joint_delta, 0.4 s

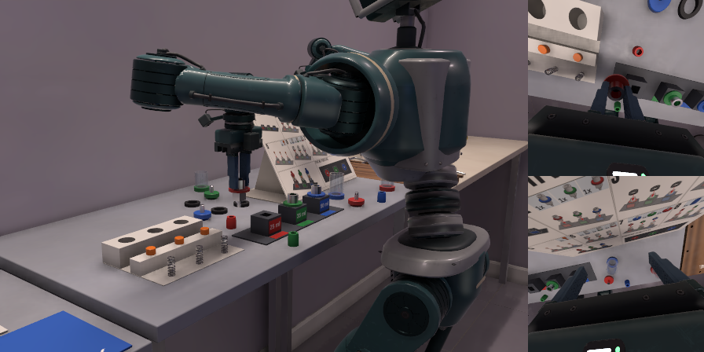R joints 97 65 -79 108 -82 105 -136, 419 -317 217, 0 0 -100, -1 -100 0, 110. L joints 102 49 -99 131 -84 85 -100, 333 161 131, 0 1 -100, -1 -100 -1, 26. Torso joints 406. Base. Camera -394 1053 406, 58 -78 -22, -80 -59 0

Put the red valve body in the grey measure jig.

R502499501500501502501500 L493390496519494470627475 T499 B500500500
